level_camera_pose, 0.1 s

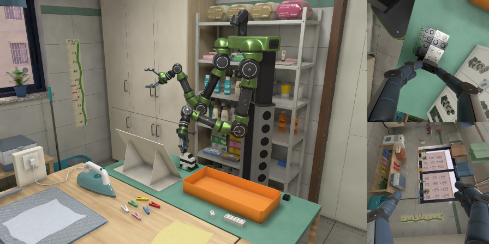R -268 325 2189, -100 0 0, 0 -100 0, 106, tips 0 -63 146, 12 61 147, -12 61 147. L -1 711 1761, 3 100 4, -37 5 -93, 31, tips 0 24 146, 12 -18 149, -12 -31 147. Base. Camera 840, 0 29 96, 100 0 0
R433581797400500500500400500106t500500500i500500500m500500500 L500678690503600504463505407031t500500500i500500500m500500500 B500500500

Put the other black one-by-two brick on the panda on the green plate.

L500681690503600504462505407016t500487496i500519493
